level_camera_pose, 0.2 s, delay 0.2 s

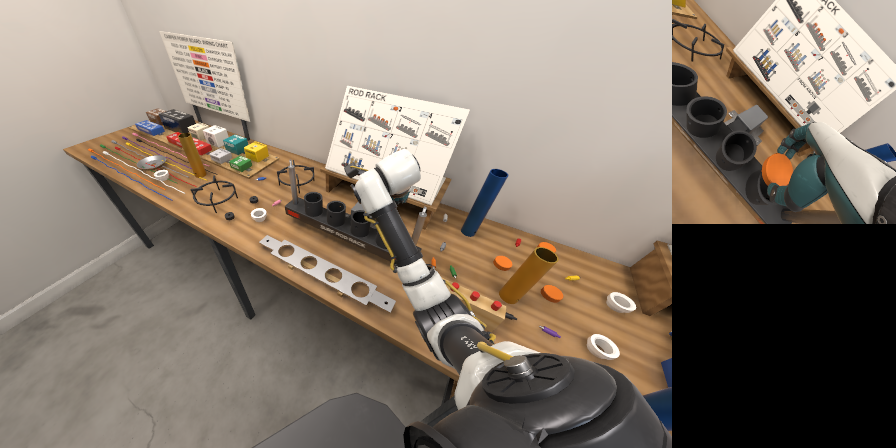R 145 471 546, 0 100 0, 28 0 96, 43, tips 15 17 124, 24 74 125, 6 75 125, -10 43 56, -22 42 51. Base. Head -28 42. Camera 658, 1 69 72, 100 -1 0
R536618386500600500528500596043t500500500i500500500m500500500r500500500l500500500 B500500500 E500500

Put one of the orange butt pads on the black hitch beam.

R538620385500600500528500596028t501511498i499495500m500494499
